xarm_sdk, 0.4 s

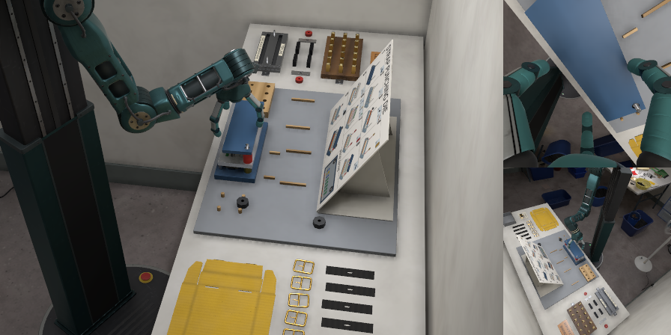R 213 350 131, -1 4 -100, 85 -53 -3, 113, tips 0 -65 153, 59 34 153, -53 31 152. Base. Camera 1226 -784 1358, -47 56 -68, 77 63 -2
arm.set_servo_cartesian([212.6, 349.6, 131.0, -178.1, -1.7, 58.2])
arm.set_gripper_position(650)
arm.move_thumb(0.0, -64.9, 152.6)
arm.move_index(59.2, 34.2, 152.5)
arm.move_middle(-52.9, 30.6, 152.2)
base.move(0.0, 0.0, 0.0)

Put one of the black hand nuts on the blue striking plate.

arm.set_servo_cartesian([234.1, 338.4, 147.5, -178.5, -1.2, 51.1])
arm.set_gripper_position(484)
arm.move_thumb(0.0, -55.7, 152.6)
arm.move_index(43.3, 24.7, 152.5)
arm.move_middle(-36.1, 20.9, 152.2)
base.move(-0.3, 0.0, 0.0)
